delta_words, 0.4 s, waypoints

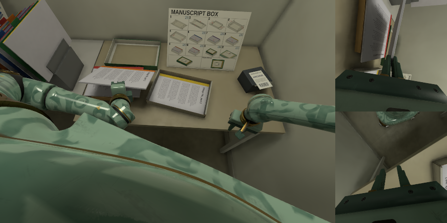R 304 609 216, 1 100 0, -90 1 44, 32. L -204 491 373, -26 41 87, 5 -90 44, 6. Base. Camera 1477, 0 89 45, 100 0 0

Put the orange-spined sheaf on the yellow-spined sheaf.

R right 0 L right 164 up 23 near 9 tipaway 1 cw 7 close 6 B500500500
